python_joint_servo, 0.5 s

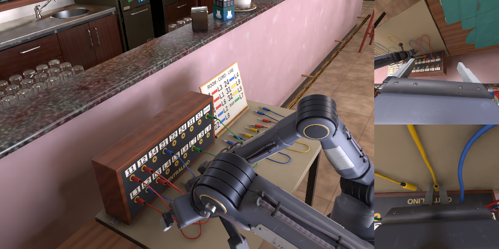R joints -61 53 -52 107 -61 -9 81, 575 -22 17, 72 14 -69, -19 98 0, 12. L joints -21 -28 -17 91 -10 84 -32, 312 332 326, 53 -28 -80, 47 88 0, 110. Torso joints 323. Base. Camera 3 719 832, 53 -68 -51, -81 -57 -8
right.servo_j([-1.070, 0.922, -0.903, 1.864, -1.065, -0.150, 1.414])
right.gripper.move(0.012)
left.servo_j([-0.362, -0.490, -0.293, 1.591, -0.179, 1.458, -0.555])
left.gripper.move(0.110)
torso.move(0.323)
base.move(0.000, 0.000, 0.000)

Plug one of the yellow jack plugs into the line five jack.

right.servo_j([-0.908, 0.700, -0.525, 1.734, -1.067, 0.351, 1.366])
right.gripper.move(0.000)
